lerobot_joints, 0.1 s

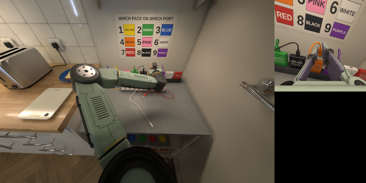R joints -40 108 105 118 -10 -73 56, 883 -120 166, 99 0 -11, 2 -97 24, 12. Torso joints 596. Base. Head 1 45. Camera 238 1 528, 71 1 -70, 1 -100 0
{"j1.pos": -40.1, "j2.pos": 108.0, "j3.pos": 104.8, "j4.pos": 118.2, "j5.pos": -9.8, "j6.pos": -72.6, "j7.pos": 55.9, "grip.pos": 10, "t1.pos": 595.7, "forward.pos": 0.0, "left.pos": 0.0, "turn_left.pos": 0.0, "pan.pos": 0.6, "tilt.pos": 44.5}

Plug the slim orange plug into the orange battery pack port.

{"j1.pos": -38.5, "j2.pos": 106.4, "j3.pos": 108.8, "j4.pos": 116.3, "j5.pos": -2.4, "j6.pos": -73.3, "j7.pos": 64.1, "grip.pos": 0, "t1.pos": 596.4, "forward.pos": 0.1, "left.pos": -0.1, "turn_left.pos": 0.0, "pan.pos": 0.5, "tilt.pos": 44.5}
